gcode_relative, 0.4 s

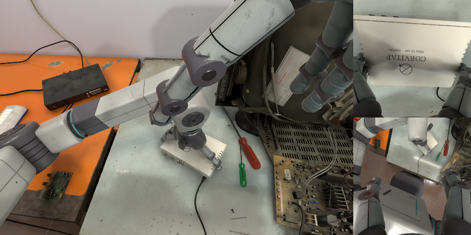R 342 -35 418, 10 22 -97, 39 -91 -17, 126, tips 0 -75 146, 12 74 147, -12 74 147. L 493 14 20, 8 -4 -100, -45 -89 0, 126, tips 0 95 131, 12 -93 134, -12 -94 134. Camera 227 10 534, 61 9 -79, 11 -99 -3

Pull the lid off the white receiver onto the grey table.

T1 G91 G1 X15.0 Y54.7 Z-49.8 A-7.3 B6.0 C-12.5 S126.1
T2 G91 G1 X-7.0 Y23.8 Z0.0 A-0.1 B-0.1 C-12.5 S126.1
